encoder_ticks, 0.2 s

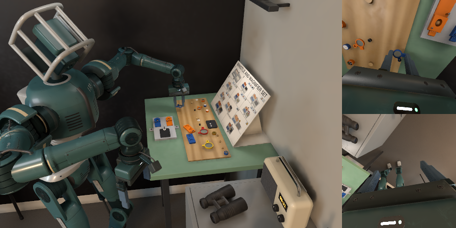R joints 111 43 -97 89 -75 98 -133, 495 -223 260, 0 0 -100, 0 -100 0, 110. L joints 96 108 -109 100 85 -77 -65, 262 588 52, 1 2 -100, -85 -52 -1, 32. Torso joints 465. Base. Camera 871 -718 904, -38 75 -54, 90 43 -4
3307,2534,948,3062,1195,3159,529,110,3143,3278,809,3191,3012,1169,1308,32,465,0,0,2048

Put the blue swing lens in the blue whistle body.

3305,2535,948,3063,1194,3157,530,110,3138,3329,798,3362,2972,1162,1432,29,466,0,0,2048
